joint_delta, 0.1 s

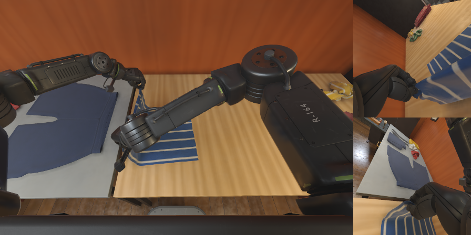R joints 91 1 -107 115 46 -58 74, 334 168 983, 0 0 -100, 55 83 0, 0, tips 14 40 102, 18 50 106, 6 45 104, -11 42 102, -23 43 92. L joints 86 43 -102 78 116 -36 -58, 626 169 981, 25 -1 -97, -30 95 -9, 0, tips 15 -39 102, 19 -49 106, 7 -43 104, -11 -40 102, -23 -42 92. Torso joints 786. Base. Head 0 54. Camera 127 2 1446, 58 0 -82, 0 -100 0

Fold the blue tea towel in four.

R501519497518496498503500t505531476i499474487m499490495r500501500l500500500 L497490497499492511509500t505466475i496526486m498509494r500500500 B500500500 E500500
